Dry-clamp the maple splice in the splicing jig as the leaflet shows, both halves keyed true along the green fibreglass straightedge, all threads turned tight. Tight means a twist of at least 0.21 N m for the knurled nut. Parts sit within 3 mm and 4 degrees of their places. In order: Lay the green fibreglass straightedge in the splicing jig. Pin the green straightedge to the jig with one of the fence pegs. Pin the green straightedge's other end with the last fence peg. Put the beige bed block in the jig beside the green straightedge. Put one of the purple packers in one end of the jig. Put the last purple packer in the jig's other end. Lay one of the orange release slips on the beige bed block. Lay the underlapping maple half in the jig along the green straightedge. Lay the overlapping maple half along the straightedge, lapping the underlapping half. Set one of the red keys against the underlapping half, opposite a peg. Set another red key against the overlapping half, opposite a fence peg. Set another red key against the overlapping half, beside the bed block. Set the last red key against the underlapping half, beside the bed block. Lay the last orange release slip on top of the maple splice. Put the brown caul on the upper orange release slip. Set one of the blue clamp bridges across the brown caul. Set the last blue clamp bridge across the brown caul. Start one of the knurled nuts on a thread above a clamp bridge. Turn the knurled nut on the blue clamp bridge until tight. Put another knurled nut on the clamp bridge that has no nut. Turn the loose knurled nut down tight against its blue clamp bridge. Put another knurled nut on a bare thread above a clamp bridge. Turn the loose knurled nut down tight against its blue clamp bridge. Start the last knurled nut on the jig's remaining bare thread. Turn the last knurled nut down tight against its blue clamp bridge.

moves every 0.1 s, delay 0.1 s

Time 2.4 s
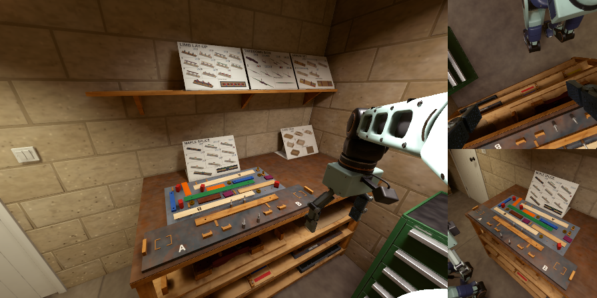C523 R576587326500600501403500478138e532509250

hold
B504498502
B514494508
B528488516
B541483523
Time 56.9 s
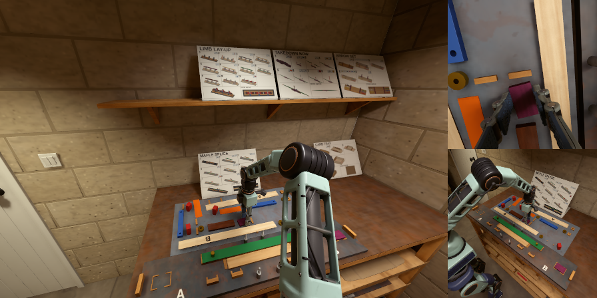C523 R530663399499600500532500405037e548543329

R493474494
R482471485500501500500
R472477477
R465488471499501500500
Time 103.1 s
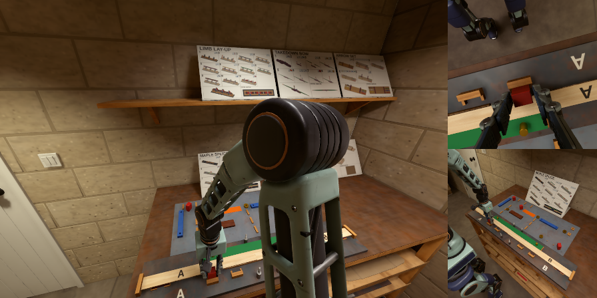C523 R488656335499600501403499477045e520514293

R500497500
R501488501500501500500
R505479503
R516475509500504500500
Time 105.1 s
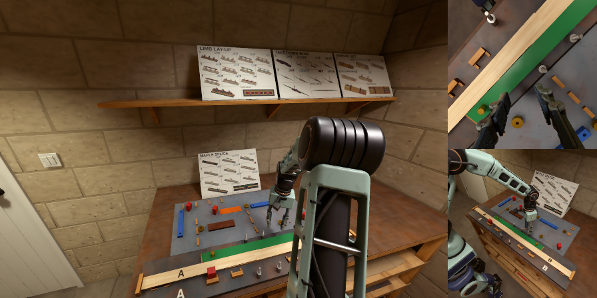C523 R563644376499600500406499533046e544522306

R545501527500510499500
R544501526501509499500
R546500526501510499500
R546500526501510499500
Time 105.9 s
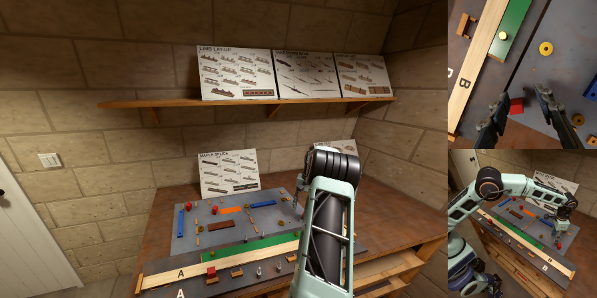C523 R602644399499600499420500560046e561545325

R524500513501505499500
R511500507
R503500503
hold
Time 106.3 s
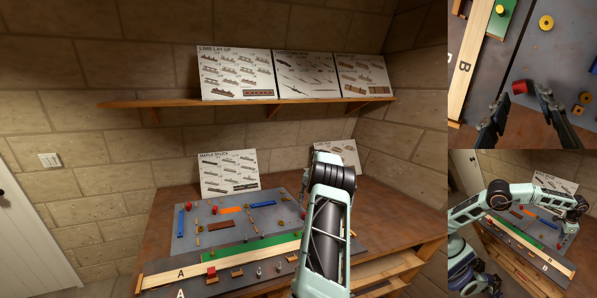C523 R611644403500600500424500565046e567556330

hold
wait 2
R500499500
hold
hold
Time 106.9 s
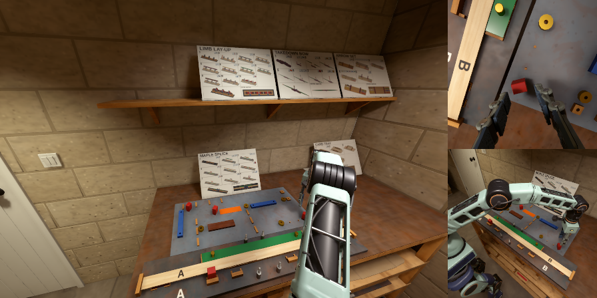C523 R611644403500600500424500564046e566555330

hold
R503511499
R504521497501500501500
R504525497
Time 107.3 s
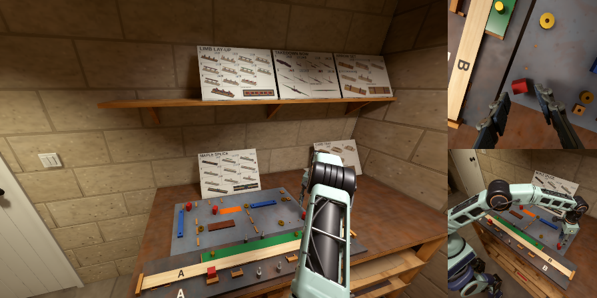C523 R612647403500600500424500564046e567556330

R502522499
R500519500
R500516500
R500509500
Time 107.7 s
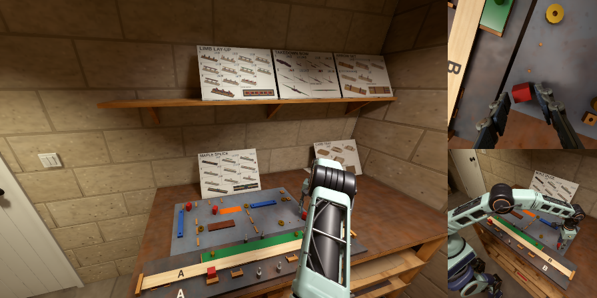C523 R612656403499600501424499564046e569559331

hold
hold
R500500500500500500472
hold
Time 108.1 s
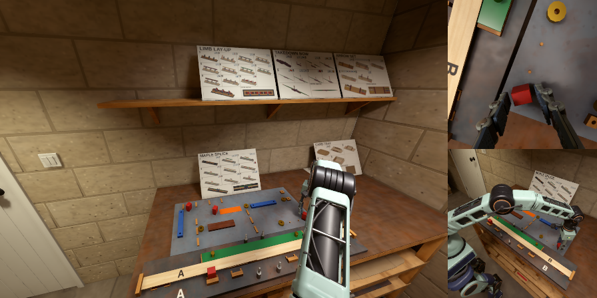C523 R612657403500600501424499564046e569560331

R500500500
hold
hold
hold
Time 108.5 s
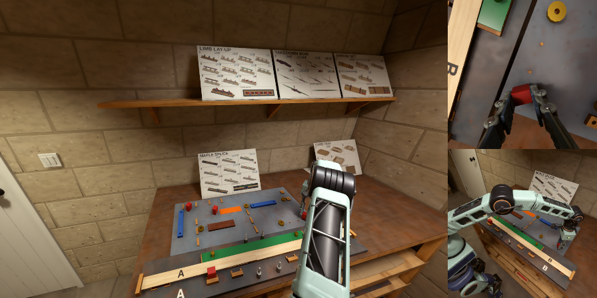C523 R612657403499600501424499564029e569560331

R500498500
R499490499
R498481495500498500500
R494478484500491500500
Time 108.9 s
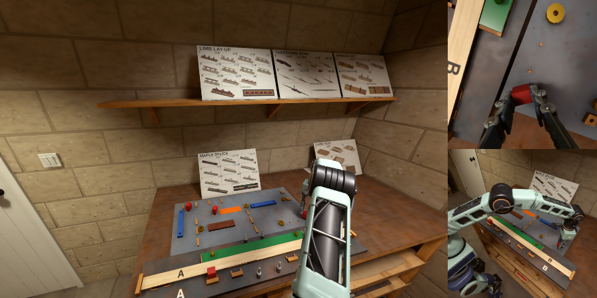C523 R612655402500600501423499564029e568559330

R490481473500484500500
R486487464499479500500
R484492459499476500500e496464469
R482495456499474500500e497466467
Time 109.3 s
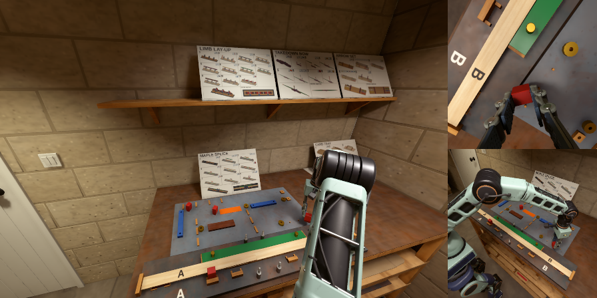C523 R607648390500600501409500542029e566544322

R482496455499473501500
R482496456498473501500
R483496457498474501500
R485497462499478501500
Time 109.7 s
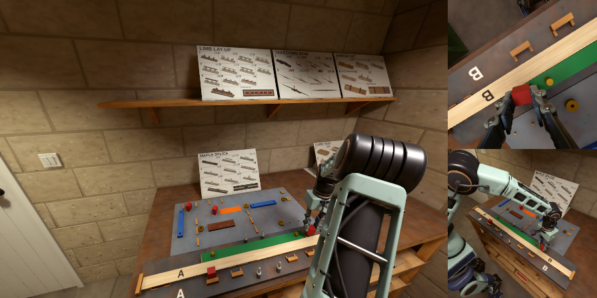C523 R599646370500600500400500502029e563530307

R488499469499482501500
R492505479499488500500
R495511489499493500500
R498509495
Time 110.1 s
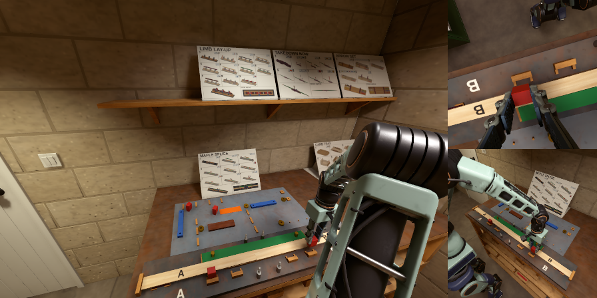C523 R595647359501600500402501479029e560523298

hold
hold
hold
R500506502
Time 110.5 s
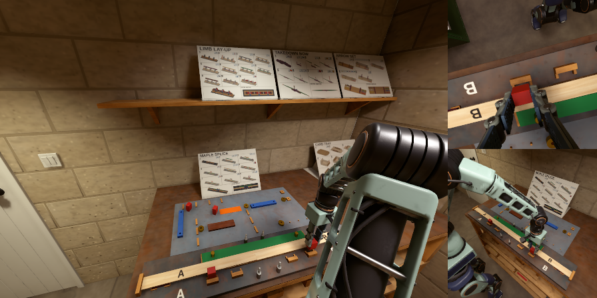C523 R594648358500600499403500477029e561524298

R499511503501500501500
R499513502
R500511500
R500510500
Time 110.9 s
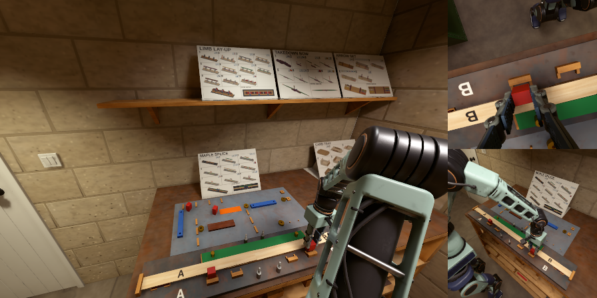C523 R594653359499600500403499477029e562525300

R500509500
hold
hold
hold
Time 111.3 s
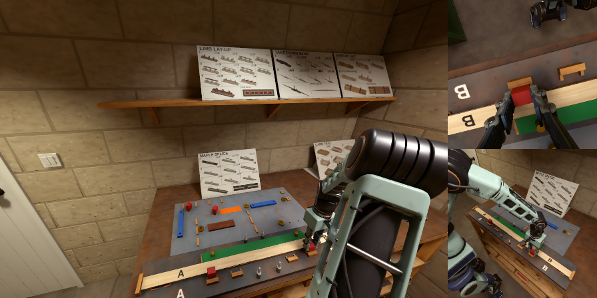C523 R594656359499600500403500477029e563527301

R500500500500500500517
hold
hold
hold
hold
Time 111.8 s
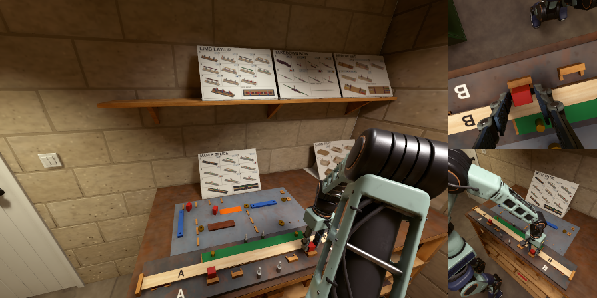C523 R594656359499600500403500477046e563527301

hold
R499494501
R498483502500499500500
R490475505500497500500
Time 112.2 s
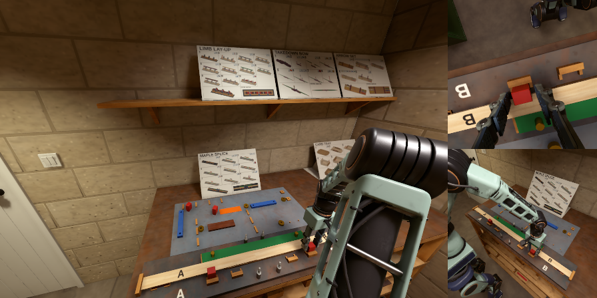C523 R594654359499600500403499477046e563526301

R477475512500494500500
R465481518500491500500
R457491522500489500500
R454498524500488500500
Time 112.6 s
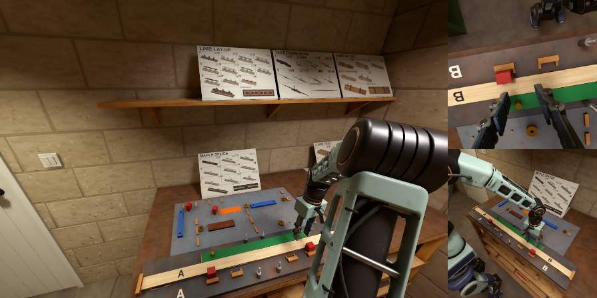C523 R582644365500600501406500467046e557522299

R453500525499487500500
R453500525500487500500
R452500525500487500500
R453500524500487500500
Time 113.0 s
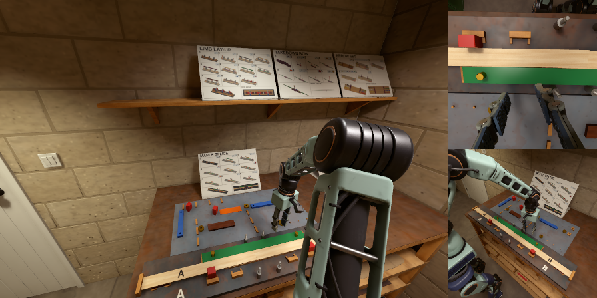C523 R562644376500600500414500450046e551523304

R452500525500487501500
R453500525500488501500
R454500525501488500500
R452500525501487500500
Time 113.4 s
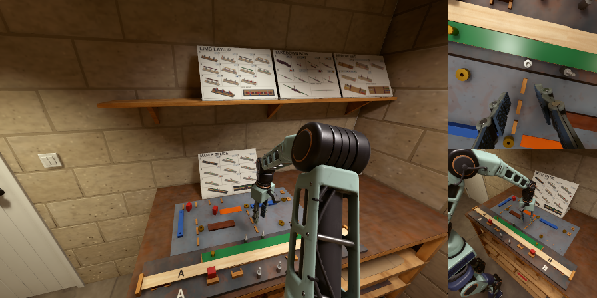C523 R541644387500600499425500434046e545526312

R453500524500487500500
R453500524500488500500e488516521
R453500525501488500500e487517522
R452500525501487501500e483518522
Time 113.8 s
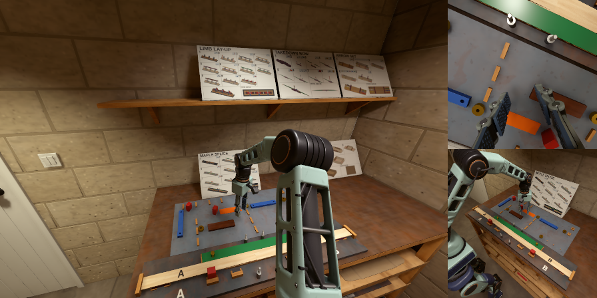C523 R519644398500600499439500421046e539532321

R453500525500487501500
R454500525500488500500
R454500524501488500500
R460500520501489500500
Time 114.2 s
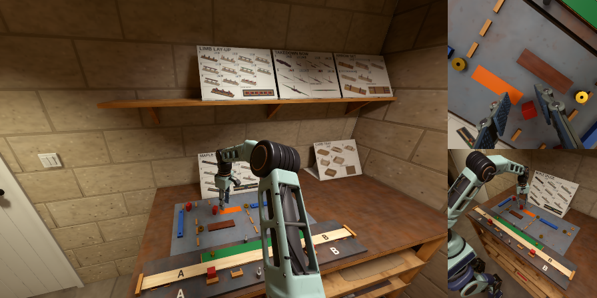C523 R499644409500600499455499411046e530542332

R470500515501492501500
R482500510501495501500
hold
R499500501
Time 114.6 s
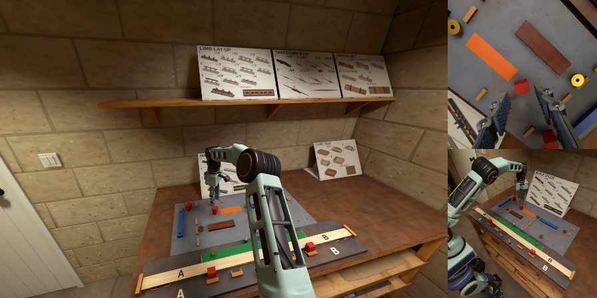C523 R488644414500600499465499406046e522550337

hold
hold
R500510500
R499521501500501501500
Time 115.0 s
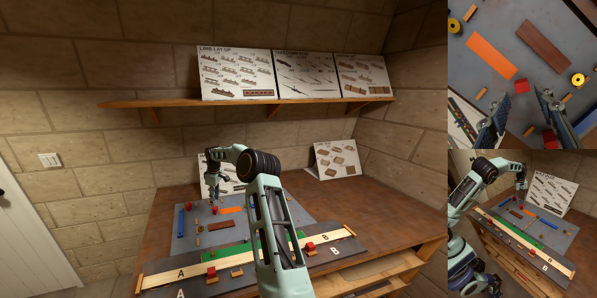C523 R488644415500600500465500406046e522550338

R499525501
R500523500
R500518499501500500500
R500515500
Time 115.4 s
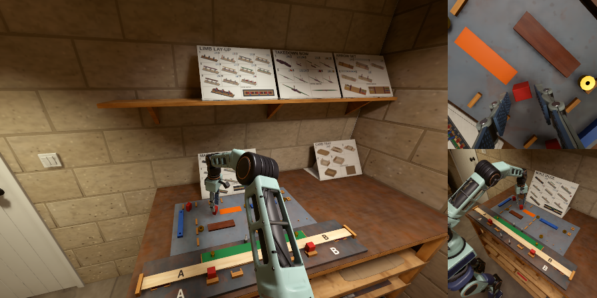C523 R488654415499600500464499407046e522554340

R500508500
R500503500
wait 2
R500500500500500500472
hold
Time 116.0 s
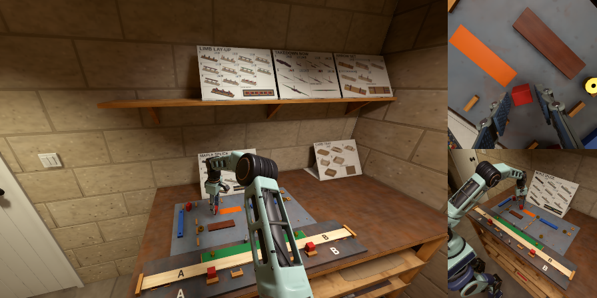C523 R488657415499600500464500407046e522555340

hold
hold
hold
hold
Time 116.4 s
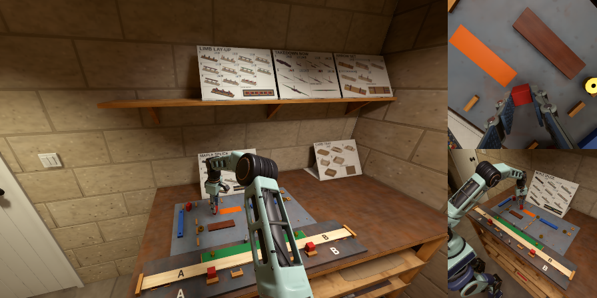C523 R488657415499600500464500407029e522555340

R500498500
R500488500
R501476500
R505464497500501500500
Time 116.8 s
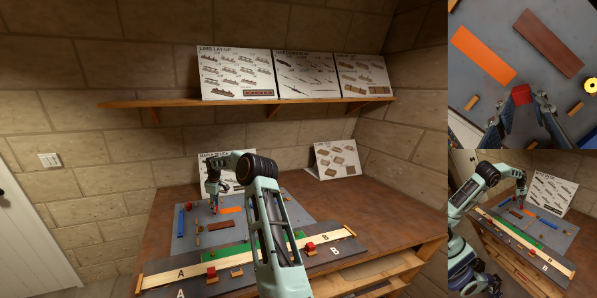C523 R488656415499600500464500407029e522554340

R511458492499504500500
R523466483499508500500
R534479475499512500500
R541491470499514500500
